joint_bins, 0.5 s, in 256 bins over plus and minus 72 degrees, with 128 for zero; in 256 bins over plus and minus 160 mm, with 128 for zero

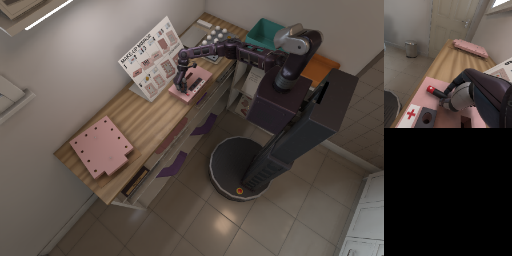R joints 70 21 -83 54 120 -69 -47, 523 -16 853, -40 10 -91, 25 97 0, 4, tips 13 27 105, 13 51 106, 5 36 62, -8 34 55, -18 33 50. Torso joints 653. Base. Camera 59 532 1817, 27 -34 -90, -83 -55 -4

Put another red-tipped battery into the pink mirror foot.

138 143 123 158 122 140 141 0 129 130 126 129 126 126 128 128 124 128 128 125 128 128 125 128 128 128 128
